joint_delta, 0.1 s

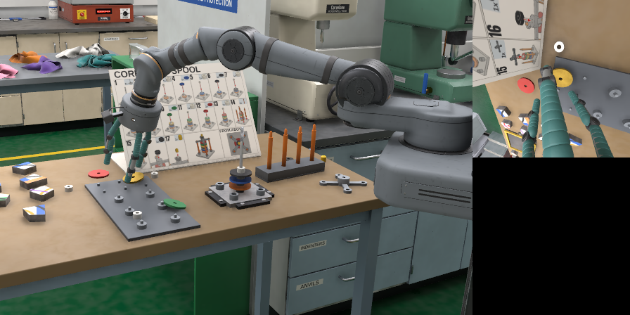R joints -5 6 72 42 -19 55 65, 824 -13 845, 33 -7 -94, -92 -23 -30, 83. Torso joints 754. Camera -2 1298 1401, 34 -88 -32, -93 -37 3

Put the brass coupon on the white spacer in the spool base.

R498504507510506480505500
